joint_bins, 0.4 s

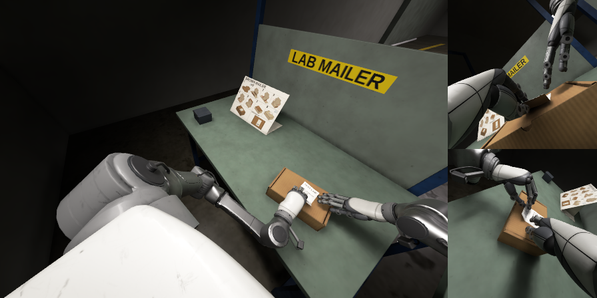R joints 58 54 -75 107 81 -47 -20, 587 -151 948, -2 -12 -99, 17 98 -12, 39, tips 30 105 101, 29 155 104, 5 165 110, -19 156 105. L joints 29 24 -83 94 -59 -85 106, 569 27 951, 80 5 -60, -60 -4 -80, 0, tips 17 -42 134, 25 -55 135, 6 -56 135, -11 -51 131. Torso joints 865. Base. Camera 114 54 1565, 51 48 -72, 69 -73 0

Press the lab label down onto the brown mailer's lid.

129 116 126 124 118 127 140 97 128 128 128 128 128 128 128 128 128 128 128 128 126 119 132 123 128 118 123 0 128 128 128 128 128 128 128 128 128 128 128 128 128 128 128 128
